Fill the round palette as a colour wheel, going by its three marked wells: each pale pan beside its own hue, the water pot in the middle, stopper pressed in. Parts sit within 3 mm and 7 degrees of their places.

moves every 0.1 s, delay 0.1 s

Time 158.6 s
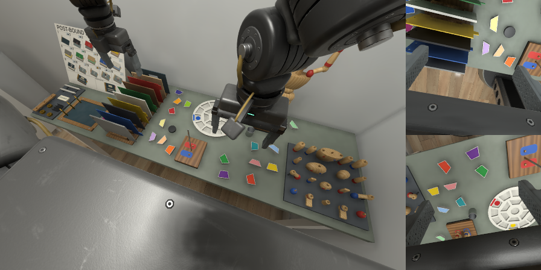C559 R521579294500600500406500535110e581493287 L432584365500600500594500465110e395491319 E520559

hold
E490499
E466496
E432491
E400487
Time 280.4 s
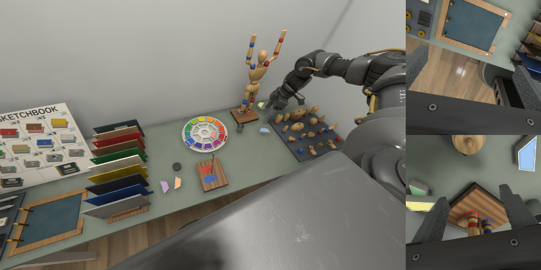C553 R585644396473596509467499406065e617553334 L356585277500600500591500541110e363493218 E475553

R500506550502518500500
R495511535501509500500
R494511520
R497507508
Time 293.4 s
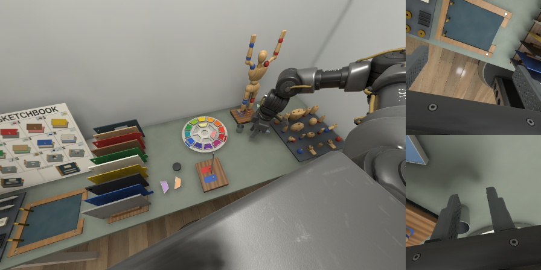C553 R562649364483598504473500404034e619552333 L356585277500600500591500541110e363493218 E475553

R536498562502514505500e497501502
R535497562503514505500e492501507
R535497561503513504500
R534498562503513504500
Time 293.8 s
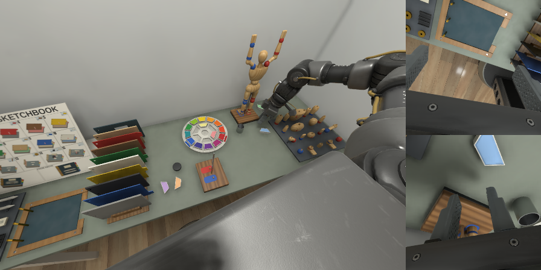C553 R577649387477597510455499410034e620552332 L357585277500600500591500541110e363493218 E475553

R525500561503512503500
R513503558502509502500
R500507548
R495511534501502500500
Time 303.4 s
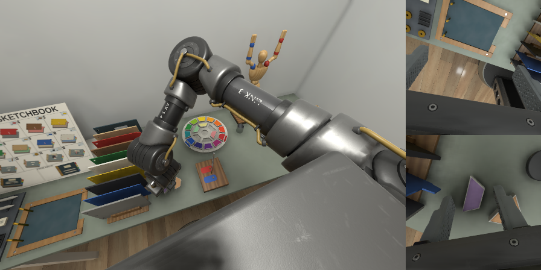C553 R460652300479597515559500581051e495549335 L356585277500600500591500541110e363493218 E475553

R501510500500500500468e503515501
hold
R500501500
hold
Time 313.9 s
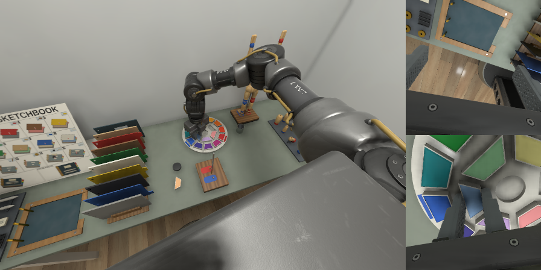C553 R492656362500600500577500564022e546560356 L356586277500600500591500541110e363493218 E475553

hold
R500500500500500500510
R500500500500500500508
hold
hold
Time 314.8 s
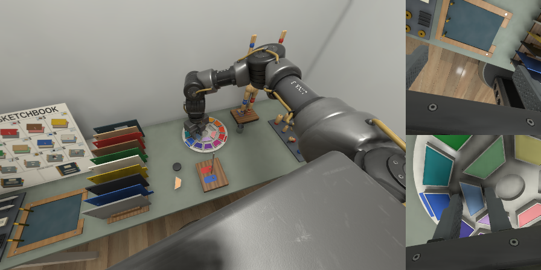C553 R492654362500600500577500563030e546559356 L357586277500600500591500541110e363493218 E475553

R485486452500515500500e482488499
R481490443500518500500e473487497
R480494438499520500500e466489495
R480497437499521500500
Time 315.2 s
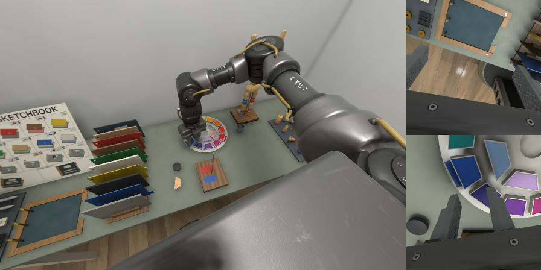C553 R487648346500600500587500549034e541554356 L356585277500600500591500541110e363493218 E475553

R480500436499521500500e456498489
R479503437500521500500e451500485
R480506440500520500500e450502482
R482508445500518500500e455510481
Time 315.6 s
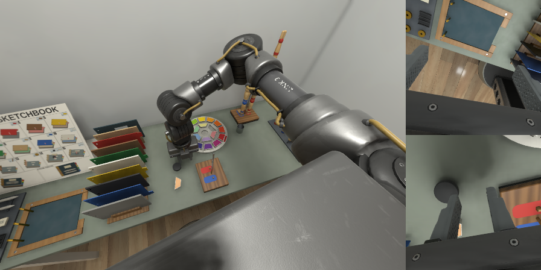C553 R479648322500600500597500524034e525553352 L356586277500600500591500541110e363493218 E475553

R487509456500515500500e465515483
R491511469500510500500e476516487
R495509483499506500500e487511492
R498506493
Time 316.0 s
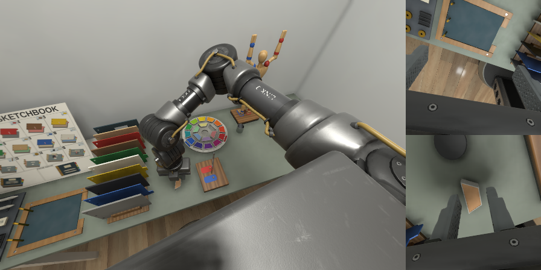C553 R474651305500600501600500504034e511557345 L357585277500600500591500541110e363493218 E475553

hold
hold
hold
hold
R500507500
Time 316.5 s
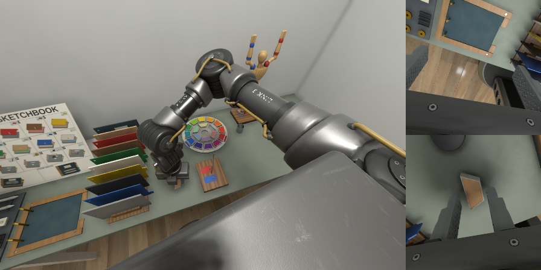C553 R473653303500600500600500502034e509558344 L357586277500600500591500541110e363493218 E475553

R501514500501500500500
R501515500
R500510500500500500485
R500504500
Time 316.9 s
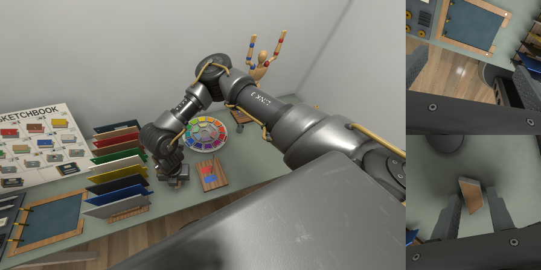C553 R473656303500600500600500502034e509562344 L357586277500600500591500541110e363493218 E475553

hold
hold
R500498500
R501490502500502500500
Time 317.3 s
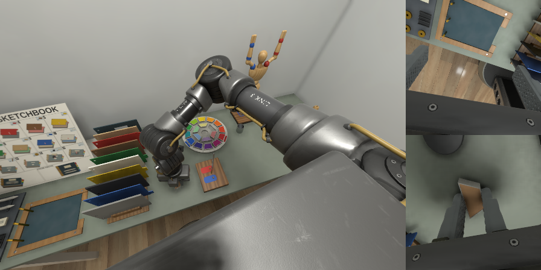C553 R473658303500600500600500502022e509563344 L356585277500600500591500541110e363493218 E475553

R503481506500506500495e503477504
R509478518500517500500e512468509
R515480530500529500500e526472515
R522485541500539500500e540483520
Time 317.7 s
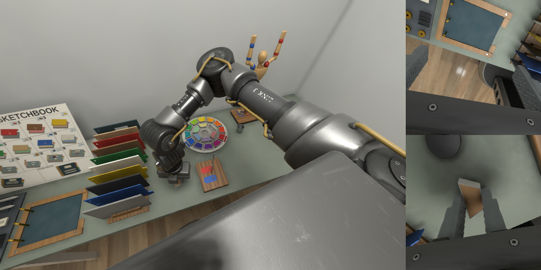C553 R474653306500600500600500493022e511556345 L357586277500600500591500541110e363493218 E475553

R524488547500544500500
R525491549500546500500
R524492549500547500500
R525494548500547500500
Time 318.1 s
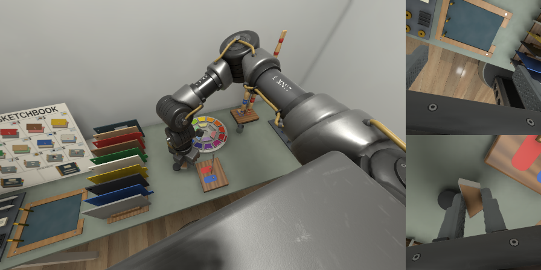C553 R482647320500600500586500448022e527551352 L356585277500600500591500541110e363493218 E475553

R525496549501547500500
R525498549500546500500e539498506 Le500500500
R525500549500547500500e536499503
R525502549500547500500e533501503 Le500499501
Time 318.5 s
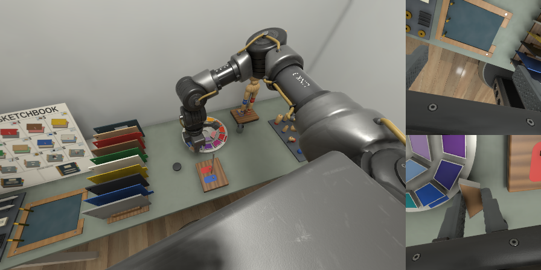C553 R492645341500600500532500405022e545550356 L356585277500600500591500541110e363493218 E475553

R525503548501547500500
R524505548501546500500
R524505548500546500500
R522506545500543500500
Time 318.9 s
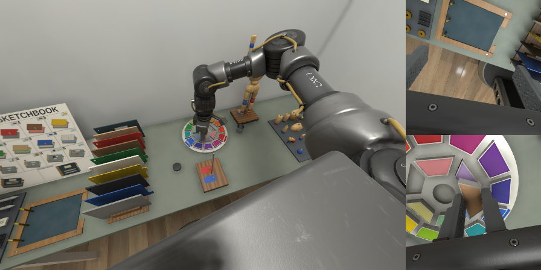C553 R502647359500600500471500404022e556552357 L356586277500600500591500541110e363493218 E475553

R520507540500538500500
R515510529501528500500
R510510519501518500500
R504508509501509500500
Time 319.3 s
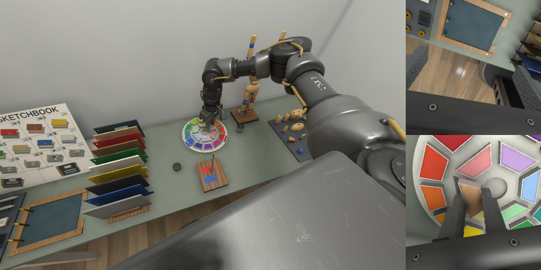C553 R509650374500600499428499431022e562556356 L356586277500600500591500541110e363493218 E475553

hold
hold
hold
R500504500
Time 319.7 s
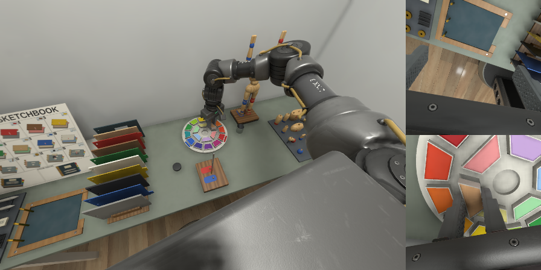C553 R511652377500600500423500437022e562557356 L356586277500600500591500541110e363493218 E475553

R501508500
R501512500e497504500
R500512499
R500508499
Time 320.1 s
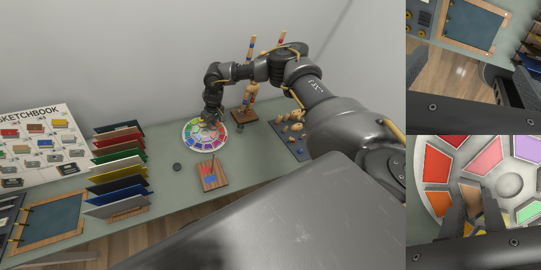C553 R511655377500600500423500437022e561559356 L356586277500600500591500541110e363493218 E475553

hold
hold
R500500500500500500510
R500500500500500500508
hold
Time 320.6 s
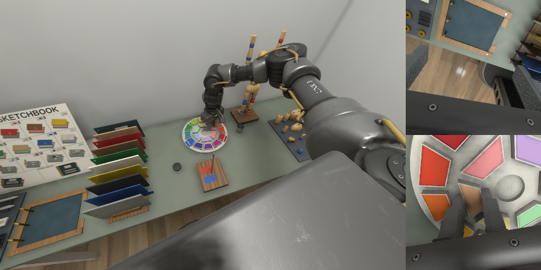C553 R511656377500600500423500436022e561559356 L356586277500600500591500541110e363493218 E475553

hold
R501498500
R503490499
R508481498500500500517
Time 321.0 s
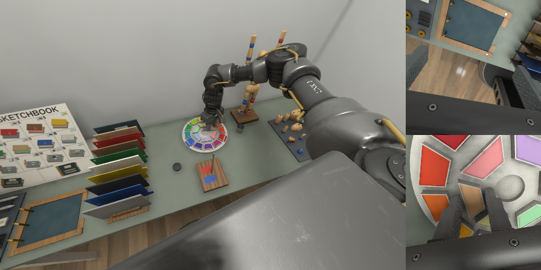C553 R511656377500600500423500436030e561559356 L356586277500600500591500541110e363493218 E475553

R525477493500501500500
R543478488500502500500
R559482485500503500500
R564484487e563487485
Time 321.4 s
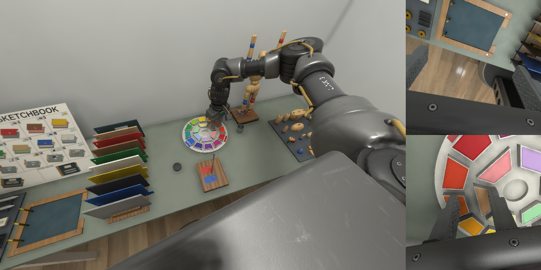C553 R519649374500600500422500437044e572555355 L357586277500600500591500541110e364493218 E475553

R563490496499502500500e556489483
R555497505
R539506511499501499500
R524511510
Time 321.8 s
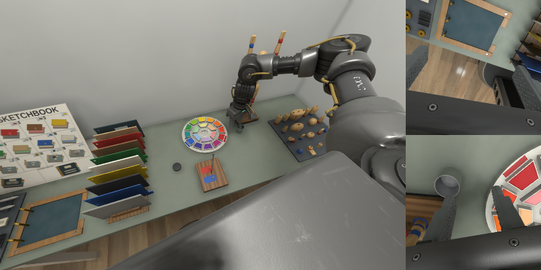C553 R542645372499600500421500439047e593551349 L356586277500600500591500541110e363493218 E475553

R511509507
hold
hold
hold
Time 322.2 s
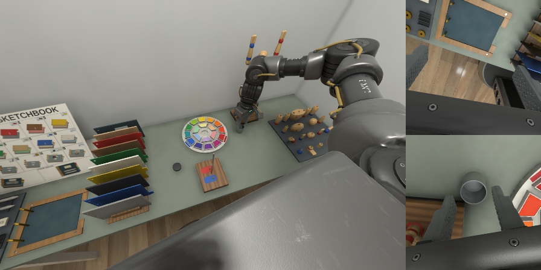C553 R548648375500600500420500440047e596553347 L356586277500600500591500541110e363493218 E475553

R500509500
R500518501
R501521501500501500500
R500515500500501500485
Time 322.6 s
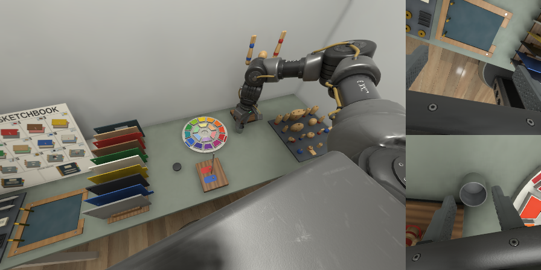C553 R548650375500600500420500440047e595554348 L356586277500600500591500541110e363493218 E475553

R501508500
hold
R500500500
R500498500
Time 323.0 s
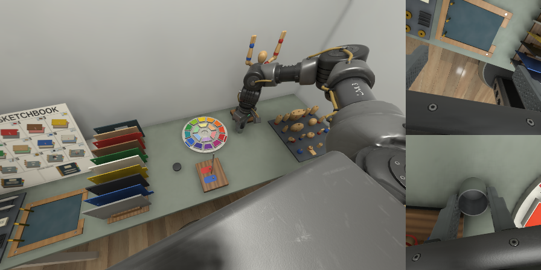C553 R549654375500600500420500440035e594557348 L356586277500600500591500541110e363493218 E475553

R499490500500500500496
R494480499
R479473497
R461473494500499500500e475485510
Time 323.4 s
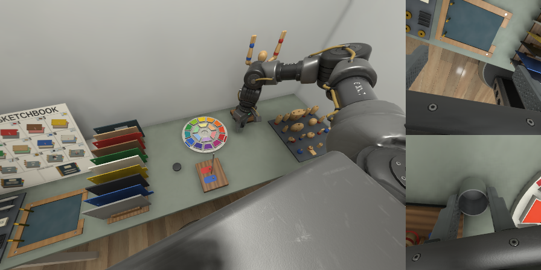C553 R548651375500600500420500440035e595555348 L356586277500600500591500541110e363493218 E475553

R444477493500499500500e460487516
R436483492e449483517
R433489492e442485515
R432493491
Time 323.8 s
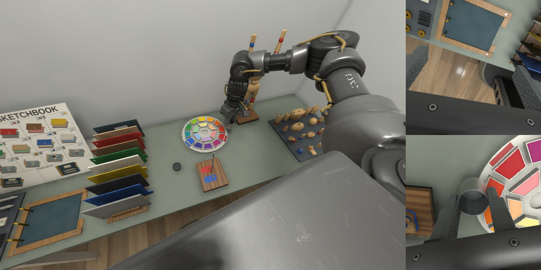C553 R530642373500600500420500440035e582549353 L357585277500600500591500541110e363492218 E475553

R439502491
R447509493
R466518496
R482520498
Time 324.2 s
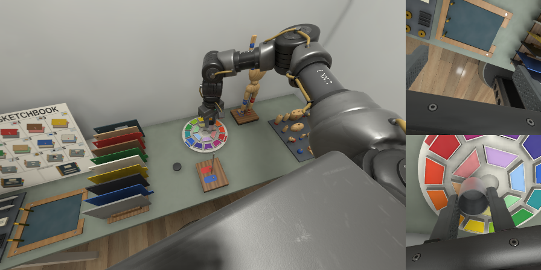C553 R509641370501600500420500440035e560549357 L357586277500600500591500541110e363493218 E475553

R495514499
R499506499
hold
hold
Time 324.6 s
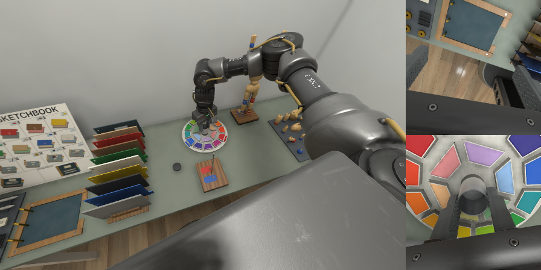C553 R501648369500600500420500440035e555553356 L356586277500600500591500541110e363493218 E475553

hold
R500505501
R501509501
R501513501
